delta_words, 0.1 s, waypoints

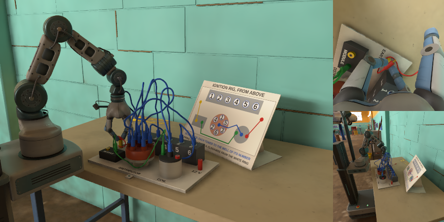R -212 478 1319, -1 100 0, 76 1 65, 9, tips 0 -14 157, 115 0 146, 0 14 158, -115 0 146. Base. Camera 529, -1 27 96, 100 2 0

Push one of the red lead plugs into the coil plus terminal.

R right 1 down 1 near 1 tipaway 3 tipleft 2 close 9t500501500i503500498m500497499r497500497 B500500500
